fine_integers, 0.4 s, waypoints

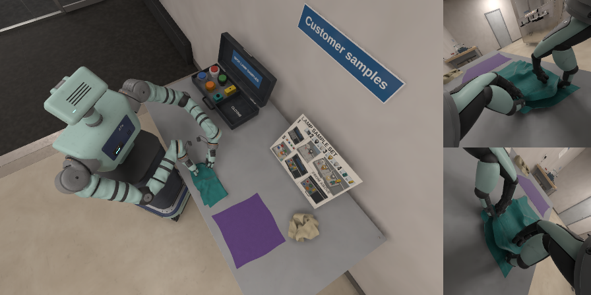R 367 80 12, 0 0 -100, 88 -48 0, 25, tips 13 22 104, 18 58 104, 4 61 104. L 425 139 17, -26 -34 -91, -64 76 -10, 0, tips 14 -36 102, 18 -47 104, 3 -47 104. Base. Camera 696 -250 1207, -18 40 -90, 93 37 -2
36695,8050,1191,27021,15994,26,2490,1285,2176,10353,1765,5755,10406,359,6097,10421,42501,13899,1721,9117,-25996,3382,0,1367,-3558,10233,1773,-4675,10434,307,-4745,10381,0,0,0

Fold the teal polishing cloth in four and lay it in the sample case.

36832,7883,863,27035,15974,19,444,1355,3359,10121,1765,4974,10280,359,5455,10381,42548,13904,1693,9117,-25992,3377,0,1468,-4500,9835,1708,-3864,10123,336,-4614,10323,5,11,-3
